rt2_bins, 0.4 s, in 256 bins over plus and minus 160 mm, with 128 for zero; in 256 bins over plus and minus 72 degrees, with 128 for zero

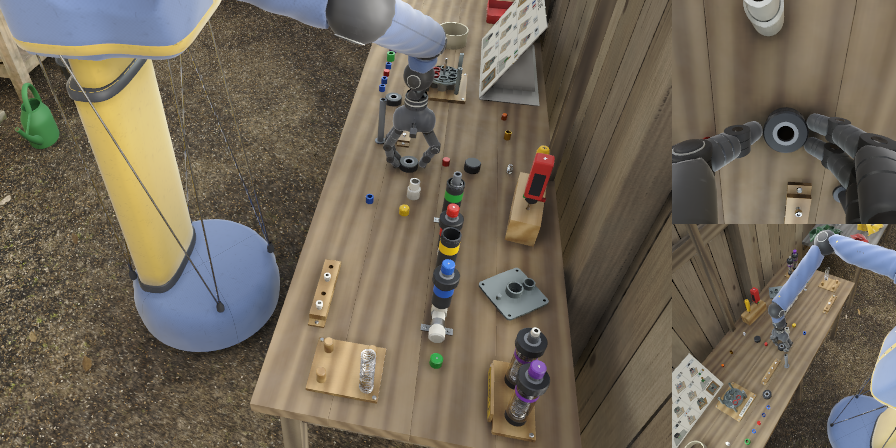R 726 -54 27, 1 0 -100, -100 4 -1, 51, tips 0 -37 177, 15 36 178, -15 36 178. Base. Camera 720 -1337 1019, -11 70 -70, 99 16 0

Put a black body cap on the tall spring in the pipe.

0 128 128 127 128 128 128 204 128 143 124 128 118 125 128 117 125 128 128 128
